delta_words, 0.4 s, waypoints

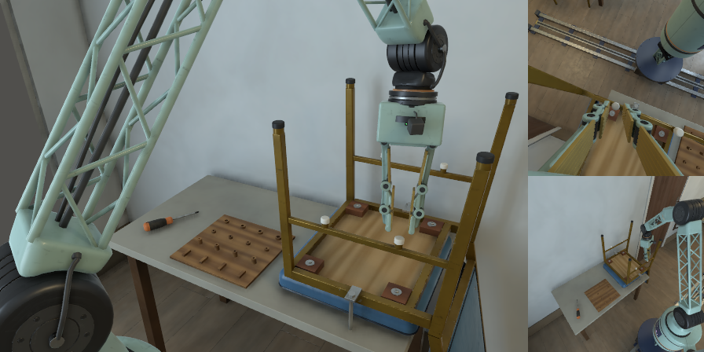R 256 489 755, -7 97 -22, -95 0 32, 31. Base. Camera 803, -2 44 90, 100 6 0

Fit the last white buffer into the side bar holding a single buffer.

R right 8 up 48 away 70 tipaway 0 open 45 B500500500
